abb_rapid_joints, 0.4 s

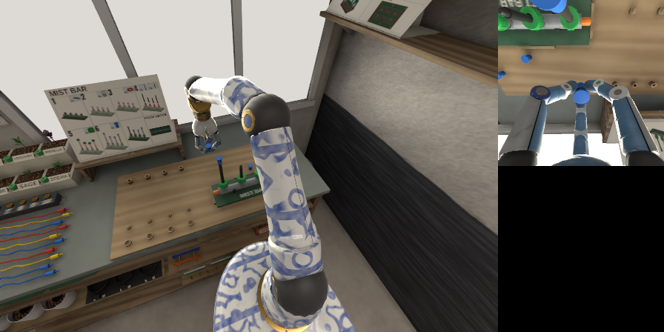R joints 7 41 27 71 -18 71 -41, 612 84 966, 1 1 -100, 50 87 2, 12, tips 0 -14 146, 13 7 147, -12 7 146. Torso joints 492. Base. Camera 14 125 1514, 62 -22 -75, -34 -94 0
MoveAbsJ [7.5,41.1,27.3,71.1,-18.0,71.2,-40.6], vmax, fine, tool0;
g_MoveTo 12.4;
Set_thumb [0.0,-14.5,146.3];
Set_index [12.7,6.9,146.6];
Set_middle [-11.8,6.9,146.3];
Set_torso [492.0];
Set_base [0.0,0.0,0.0];

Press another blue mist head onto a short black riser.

MoveAbsJ [20.3,28.5,30.4,86.9,-14.6,68.5,-47.5], vmax, fine, tool0;
g_MoveTo 0.2;
Set_thumb [0.0,-6.8,142.7];
Set_index [1.9,1.0,140.7];
Set_middle [-1.3,0.9,140.7];
